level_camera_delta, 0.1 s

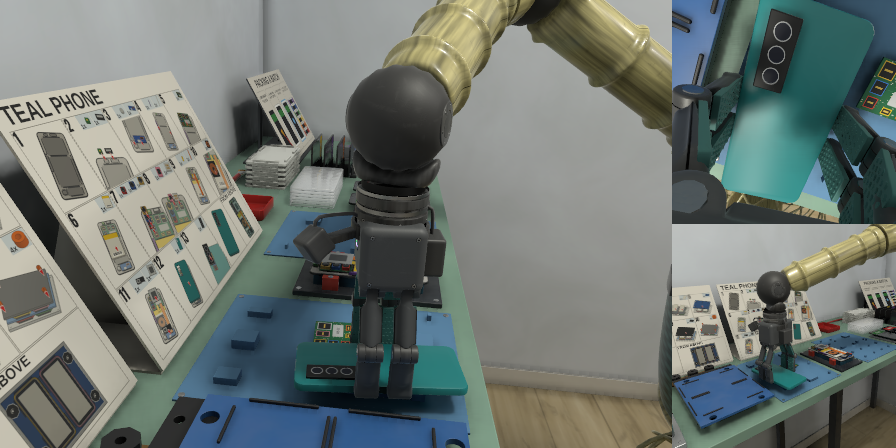R 55 299 461, 0 100 0, -2 0 100, 73. Camera 338, 1 34 94, 100 -4 0

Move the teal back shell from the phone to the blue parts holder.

R500508501500500500490
